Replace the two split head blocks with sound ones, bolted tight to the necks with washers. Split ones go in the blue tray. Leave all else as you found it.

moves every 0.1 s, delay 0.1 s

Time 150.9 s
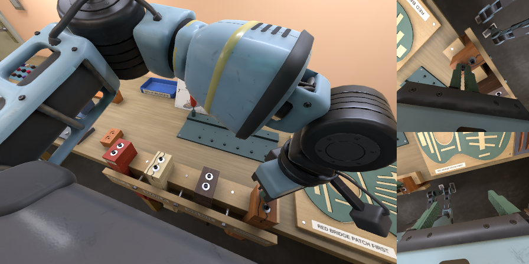C548 R602540242500600501594500465110e624506171 L540583278500600500408500460009e471515312 E520548

L500497500500489500500
L500497500500498500500
hold
hold
hold
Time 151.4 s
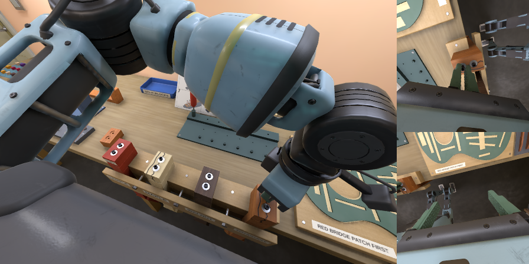C548 R602540242500600501594500465110e624506171 L540583278500600500424500435009e471513311 E520548

L500496500
L500490500
L500482500
L500477503500501500500
L501477514500505500500e493491499
L502481527500510500500
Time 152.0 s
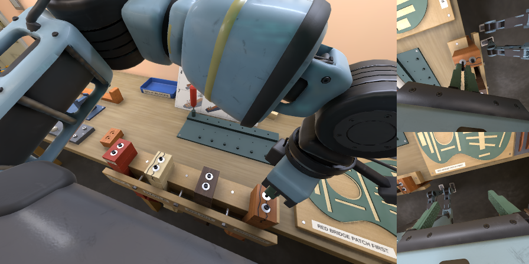C548 R602540242500600501594500465110e624506171 L540576278500600500423500436009e470510311 E520548

L504488539500514500500
L504496547500517500500
L505501551500518500500
L505501551500518500500e497512506
L505500549500519500500e501511504
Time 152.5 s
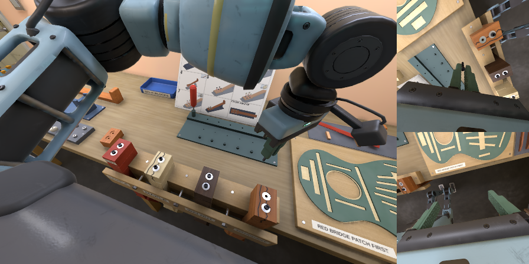C548 R602540242500600501594500465110e625506171 L542570299500600500409500458009e465514314 E520548

L505501549500519500500e501511503
L504504549500519500500e505512502
L504509548500519500500e507514501
L504515544500519500500
L505520541501519500500
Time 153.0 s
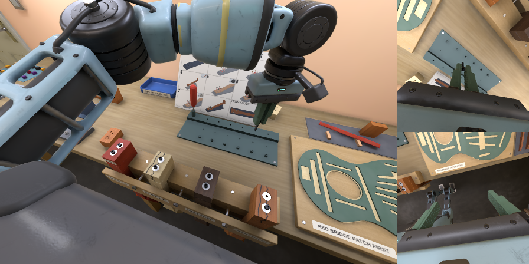C548 R602540242500600501594500465110e624505171 L544572326500600499400500492009e467520316 E520548

L505527539501519500500
L504531538500518499500
L504533535500518499500
L504532531501516499500
L503526520501511500500
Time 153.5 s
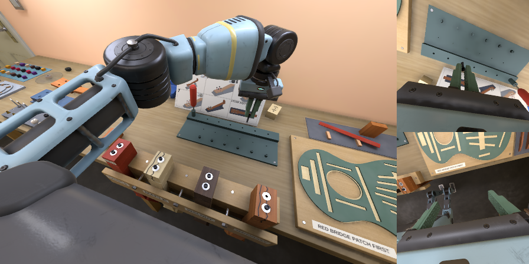C548 R602540242500600501594500465110e624505171 L546586347500600499403500525009e476533314 E520548

L502519509
L502510502
hold
L500500500500501500500
hold
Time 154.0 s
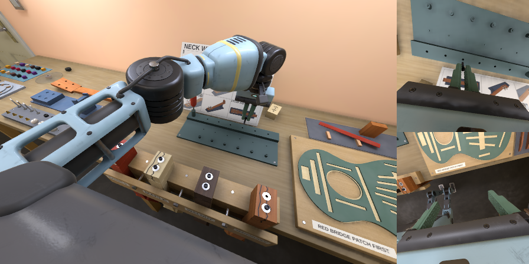C548 R602540242500600501594500465110e624505171 L547594353500600500406500535009e481539312 E520548

hold
L500506499
L500512499
L499514500
L500511500
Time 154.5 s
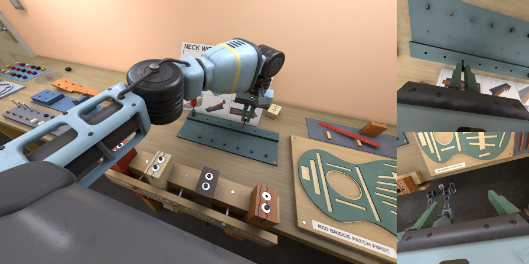C548 R602540242500600501594500465110e624505171 L547597353500600500407500536009e481540312 E520548

L500506500
Le499497499
hold
hold
L500504500
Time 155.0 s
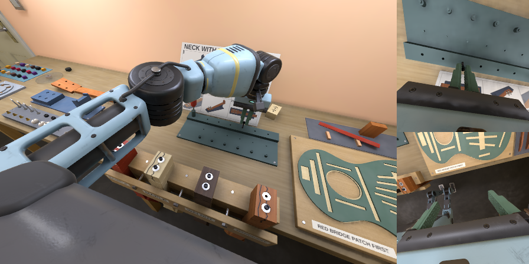C548 R602540242500600501594500465110e624506171 L547600353500600500407500536009e481541312 E520548

L500506500
L500507500
L500506500
L500504500
hold
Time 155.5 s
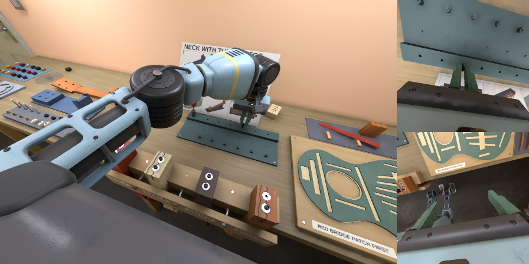C548 R602540242500600501594500465110e624506171 L547603353500600500407500536009e481543312 E520548

hold
L500500500500500500510
L500500500500500500507
hold
hold
